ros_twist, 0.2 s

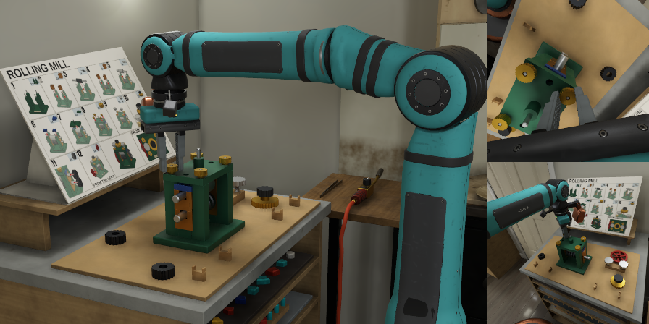R 570 -135 174, 0 0 -100, 77 63 0, 23. Camera -54 1172 576, 33 -91 -27, -94 -34 0

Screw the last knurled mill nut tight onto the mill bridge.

twist: {linear: {x: 0.000, y: 0.000, z: 0.000}, angular: {x: 0.00, y: 0.00, z: -1.70}}
gripper: {position: 0.000}
